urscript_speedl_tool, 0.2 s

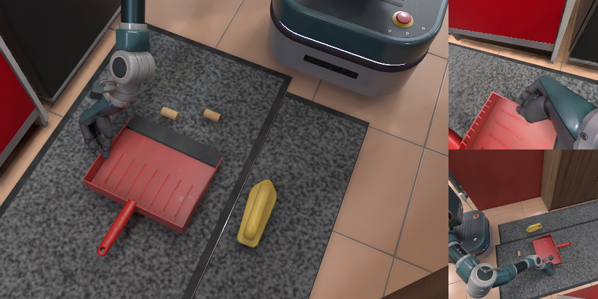R -253 947 467, 8 74 -67, -91 33 25, 0, tips 15 36 124, 21 50 124, 5 52 125, -12 52 122, -27 49 109. Camera 1021, 3 89 45, 100 -3 0

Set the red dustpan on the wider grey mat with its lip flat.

speedl(in_tool([-0.044, 0.037, 0.065, -0.09, -0.07, -0.14]), a=5)
rq_move(255)
set_thumb([-0.004, -0.006, 0.006])
set_index([-0.001, 0.005, 0.005])
set_middle([0.000, 0.000, 0.000])
set_ring([0.000, 0.000, 0.000])
set_little([0.000, 0.000, 0.000])
